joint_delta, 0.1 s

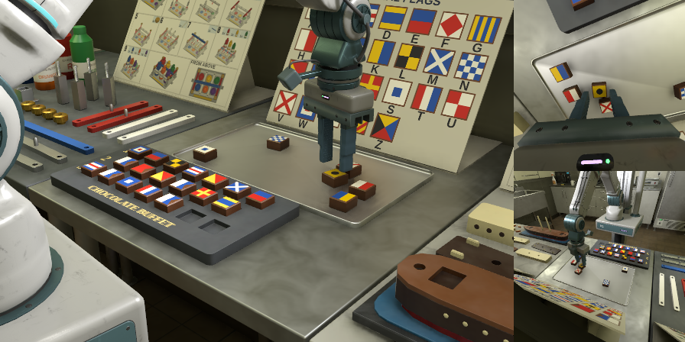R joints -7 45 -4 91 4 43 10, 625 40 47, 1 0 -100, 14 99 0, 38. Torso joints 528. Camera -62 -542 423, 61 68 -41, 74 -67 -2

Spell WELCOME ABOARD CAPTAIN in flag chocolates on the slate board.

R500503500500500496500500
